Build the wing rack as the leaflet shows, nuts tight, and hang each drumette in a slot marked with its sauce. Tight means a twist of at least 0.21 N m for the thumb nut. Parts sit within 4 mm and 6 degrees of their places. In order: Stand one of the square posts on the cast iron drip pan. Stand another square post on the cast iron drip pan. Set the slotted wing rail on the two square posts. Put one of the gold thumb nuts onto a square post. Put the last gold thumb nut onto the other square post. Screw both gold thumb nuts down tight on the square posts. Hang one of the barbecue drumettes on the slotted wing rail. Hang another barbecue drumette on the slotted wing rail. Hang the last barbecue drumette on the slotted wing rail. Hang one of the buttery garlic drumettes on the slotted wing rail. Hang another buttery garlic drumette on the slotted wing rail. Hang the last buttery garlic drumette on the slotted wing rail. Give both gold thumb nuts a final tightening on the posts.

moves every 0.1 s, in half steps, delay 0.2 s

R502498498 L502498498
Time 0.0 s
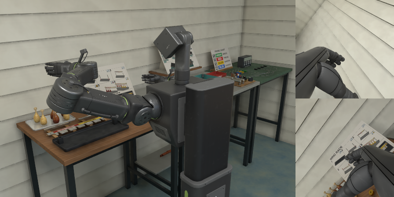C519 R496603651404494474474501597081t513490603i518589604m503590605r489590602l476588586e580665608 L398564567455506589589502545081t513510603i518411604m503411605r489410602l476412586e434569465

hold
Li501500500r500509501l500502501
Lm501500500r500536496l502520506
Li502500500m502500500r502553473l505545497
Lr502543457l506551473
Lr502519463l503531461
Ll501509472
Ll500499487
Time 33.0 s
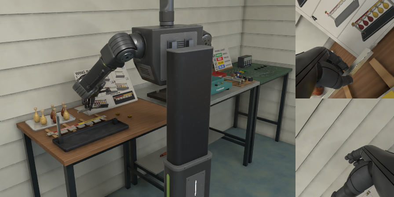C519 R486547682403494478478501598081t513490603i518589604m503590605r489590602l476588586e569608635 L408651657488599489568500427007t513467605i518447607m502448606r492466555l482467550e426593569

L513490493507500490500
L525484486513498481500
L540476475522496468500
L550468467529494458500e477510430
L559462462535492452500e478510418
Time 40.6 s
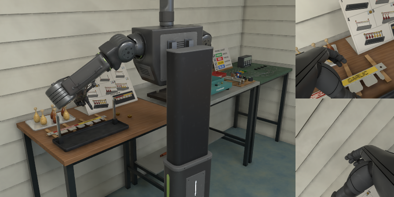C519 R486547681403494478478501598081t513490603i518589604m503590605r489590602l476588586e569608635 L410637624526593525567501426071t513503604i520419605m505418605r492466555l482467550e413585522

L464564505468500532500
L478568502480500521500
L490562499489500511500
L500544498
hold
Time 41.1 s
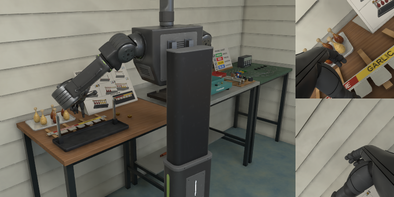C519 R486547682403494478478501598081t513490603i518589604m503590605r489590602l476588586e569608635 L400651624501600500567499426071t513503604i520419605m505418605r492466555l482467550e416591532

hold
hold
hold
hold
L500514498t500499500m500501500
L500530498e506506506
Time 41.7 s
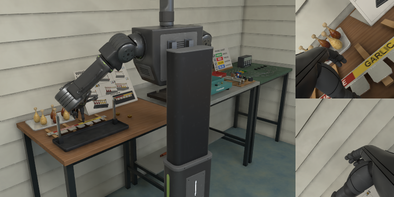C519 R486547681403494478478501598081t513490603i518589604m503590605r489590602l476588586e569608635 L400654624500600499567499426071t513503604i520419605m505419605r492466555l482467550e417593533

L500538498e507510509
L500536498e509510509
L502532498e511512509
L502526498e510510507
L502516498e506506504
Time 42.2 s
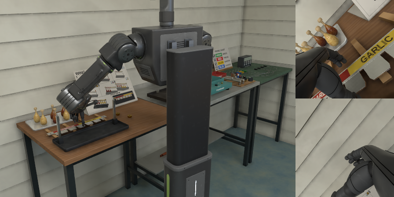C519 R486547681403494478478501598081t513490603i518589604m503590605r489590602l476588586e569608635 L400662624501600499567499426070t513502604i520419605m505419605r492466555l482467550e419595534

L502506498
hold
hold
Lt502487500i498508501m498508500
Li498509501
Li499509501m499507501
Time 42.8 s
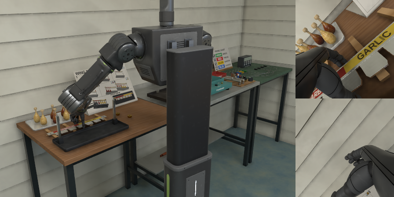C519 R486547681403494478478501598081t513490603i518589604m503590605r489590602l476588586e569608635 L400664624500600500567499426065t513499605i519421606m504421605r492466555l482467550e420595535

Lt501493500i500509500m500506501
Lt501489499i500509500m500507500
Lt502486499
Lt501485499
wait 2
L502484498
L502470498
L502454500
L502446500
